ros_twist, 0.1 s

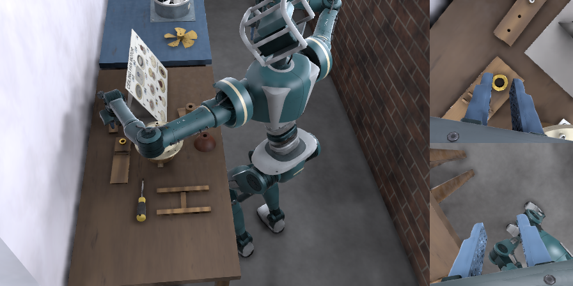R 427 -277 230, 1 1 -100, -66 -75 -1, 36. L 425 513 120, 29 -4 -96, -9 -100 1, 21. Base. Camera -716 919 1371, 49 -41 -76, -62 -79 3

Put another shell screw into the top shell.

right_twist: {linear: {x: 0.000, y: 0.000, z: 0.000}, angular: {x: 0.00, y: 0.00, z: 0.00}}
right_gripper: {position: 0.036}
left_twist: {linear: {x: 0.103, y: 0.023, z: -0.036}, angular: {x: 0.01, y: -0.03, z: -0.60}}
left_gripper: {position: 0.021}
cmd_vel: {linear: {x: 0.000, y: 0.000}, angular: {z: 0.00}}
